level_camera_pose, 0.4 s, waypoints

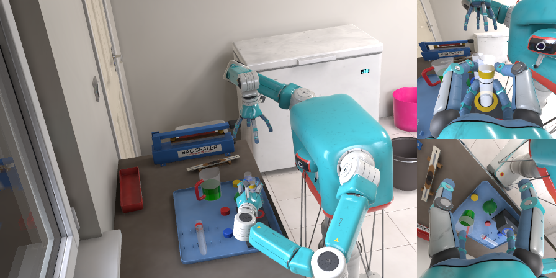R 72 898 1718, 0 100 0, 14 0 -99, 126, tips 0 -73 123, 72 0 123, 0 72 123, -72 0 123. L 43 964 1432, 18 1 98, 70 -70 -13, 36, tips 0 24 122, 24 0 123, 0 -25 122, -24 0 122. Base. Camera 1134, -5 47 88, 99 11 0
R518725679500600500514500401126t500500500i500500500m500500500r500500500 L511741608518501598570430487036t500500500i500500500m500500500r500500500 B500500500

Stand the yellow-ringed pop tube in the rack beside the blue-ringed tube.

R518725680 L511746608518501598570430487022i499500500m500501500r501500500
